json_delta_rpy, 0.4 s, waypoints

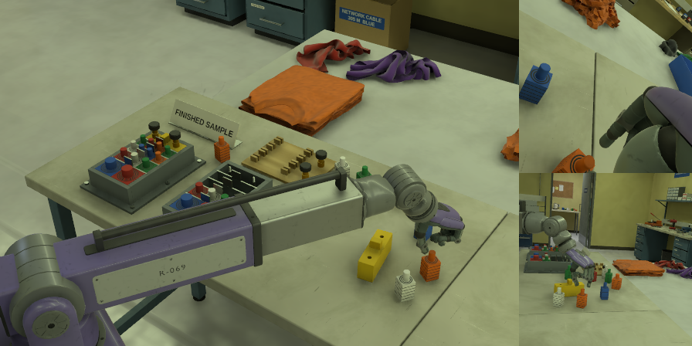R 814 -85 94, 0 1 -100, 100 -3 0, 12, tips 15 26 122, 16 70 122, 6 37 86, -8 32 78, -18 32 70. Base. Camera -58 -935 1115, 39 72 -58, 87 -50 -3

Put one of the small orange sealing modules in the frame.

{"arm": {"position": {"x": -1.2, "y": 1.6, "z": -22.6}, "rotation": {"roll": -0.8, "pitch": 0.1, "yaw": -0.5}, "thumb": {"thumb_x": 0.1, "thumb_y": 0.5, "thumb_z": -0.5}, "index": {"index_x": -0.1, "index_y": 0.0, "index_z": 0.0}, "middle": {"middle_x": 0.0, "middle_y": 0.1, "middle_z": 0.2}, "ring": {"ring_x": -0.1, "ring_y": -0.3, "ring_z": -1.0}, "little": {"little_x": 0.4, "little_y": 0.0, "little_z": -0.3}}, "base": {"forward": 0.1, "left": 0.0, "turn_left": 0.0}}
